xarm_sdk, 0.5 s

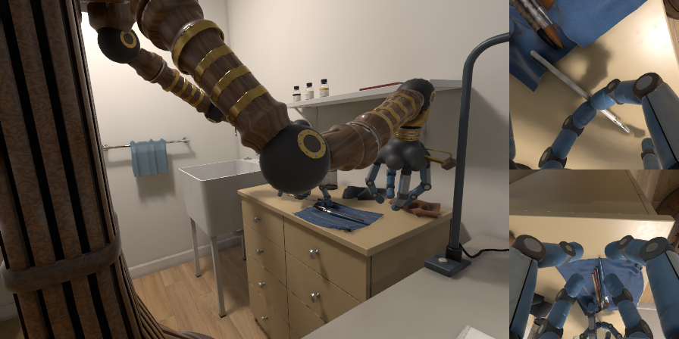R 675 -365 254, 9 21 -97, -70 71 9, 44, tips 0 -32 179, 32 0 179, 0 31 179, -32 0 179. L 664 15 170, 0 0 -100, -97 -26 0, 0, tips 0 9 163, 121 0 174, 0 -10 163, -122 0 175. Base. Camera 0 -781 494, 48 86 -18, 86 -50 -7
right.set_servo_cartesian([675.2, -364.7, 253.7, 174.7, 12.1, -136.2])
right.set_gripper_position(190)
right.move_thumb(0.0, -31.8, 178.8)
right.move_index(31.6, 0.0, 179.2)
right.move_middle(0.4, 31.3, 178.5)
right.move_ring(-31.9, -0.2, 178.9)
left.set_servo_cartesian([663.8, 14.6, 170.0, -179.9, 0.1, -75.0])
left.set_gripper_position(0)
left.move_thumb(0.0, 8.8, 162.6)
left.move_index(121.4, -0.1, 174.3)
left.move_middle(0.0, -10.1, 162.6)
left.move_ring(-121.6, -0.4, 174.6)
base.move(0.0, 0.0, 0.0)

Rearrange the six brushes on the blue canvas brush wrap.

right.set_servo_cartesian([675.3, -364.7, 253.7, 174.7, 12.1, -136.2])
right.set_gripper_position(193)
right.move_index(31.5, 0.0, 178.9)
right.move_middle(0.4, 30.9, 178.6)
right.move_ring(-32.0, -0.2, 178.9)
left.set_servo_cartesian([664.7, 0.8, 192.4, -179.9, 0.1, -75.0])
left.move_thumb(0.0, 5.9, 160.4)
left.move_index(121.0, -0.1, 174.5)
left.move_middle(0.1, -5.7, 159.1)
left.move_ring(-121.5, -0.4, 174.7)
base.move(0.2, -0.1, 0.0)
